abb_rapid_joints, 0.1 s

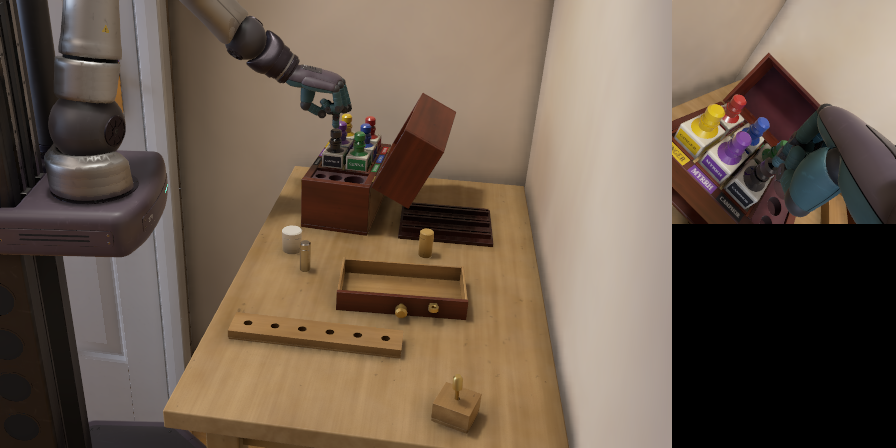R joints -66 14 -23 123 -89 28 119, 455 257 187, 29 2 -96, 95 7 29, 0, tips 21 44 81, 18 47 124, 6 43 74, -10 40 66, -22 39 60. Torso joints 665. Base. Camera 443 -1122 667, 1 89 -45, 100 0 3
MoveAbsJ [-66.4,13.5,-23.2,122.7,-89.2,27.6,119.4], vmax, fine, tool0;
g_MoveTo 0.0;
Set_thumb [21.3,44.0,80.6];
Set_index [17.7,47.3,124.4];
Set_middle [6.1,43.4,74.0];
Set_ring [-10.1,40.3,66.4];
Set_little [-22.4,39.1,59.9];
Set_torso [664.6];
Set_base [0.0,0.0,0.0];

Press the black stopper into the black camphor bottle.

MoveAbsJ [-66.3,14.6,-23.2,123.0,-91.0,27.3,121.6], vmax, fine, tool0;
Set_thumb [21.3,44.3,80.6];
Set_index [17.3,47.6,124.4];
Set_middle [5.7,44.0,74.0];
Set_ring [-10.0,40.3,66.8];
Set_little [-22.2,38.8,60.1];
Set_base [0.1,0.0,0.0];
